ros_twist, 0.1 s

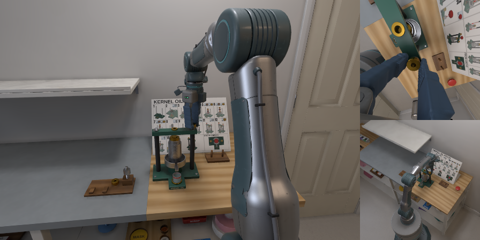R 545 45 228, 0 -1 -100, 78 -63 0, 29. Base. Camera -180 167 515, 93 -8 -35, -9 -100 -1

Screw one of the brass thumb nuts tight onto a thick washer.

twist: {linear: {x: -0.010, y: -0.004, z: -0.002}, angular: {x: 0.01, y: 0.00, z: -0.97}}
gripper: {position: 0.018}
cmd_vel: {linear: {x: 0.000, y: 0.000}, angular: {z: 0.00}}
